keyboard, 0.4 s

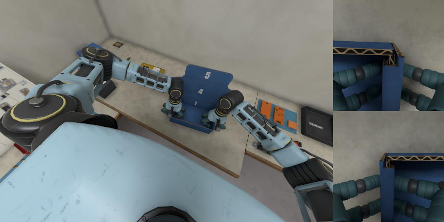R 243 590 213, -5 99 -11, -95 -1 31, 8, tips 19 -15 107, 19 10 104, -19 9 105, -19 -13 104. L 37 603 284, -2 99 -11, -95 1 30, 19, tips 19 18 109, 19 -18 109, -19 -18 109, -19 18 109. Base. Head 29 63. Camera 601, 0 89 46, 100 0 0

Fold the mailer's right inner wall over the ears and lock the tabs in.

R> f10 j1 z11 thumb 0 0 1 index 0 4 2 middle 0 3 1 ring 0 -3 3
